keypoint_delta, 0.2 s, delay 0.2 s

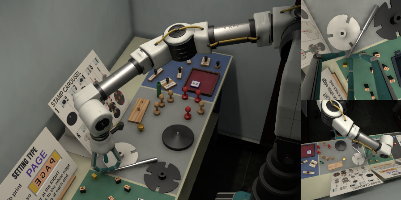R -197 1097 782, -1 100 8, 24 8 -97, 18, tips 0 -29 199, 7 4 200, -7 4 199. Base. Camera 1140, -3 70 71, 100 4 0

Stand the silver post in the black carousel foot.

R496510498497500505500501496t500500500i500500500m500499500 B500500500
